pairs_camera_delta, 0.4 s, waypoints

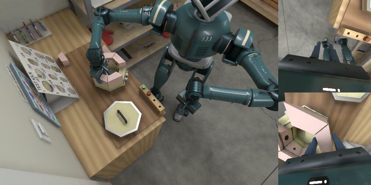R -215 -85 1061, 0 46 89, -38 82 -42, 50. L 231 87 949, -2 46 89, -64 -69 34, 27. Base. Camera 1872, 2 -46 -89

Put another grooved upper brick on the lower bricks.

R: position x=+0 y=-19 z=-24 rotation rx=+0.1 ry=-1.6 rz=-2.0 grip=+6 | L: position x=+0 y=+0 z=+0 | base forward=+0 left=+0 turn_left=+0.0
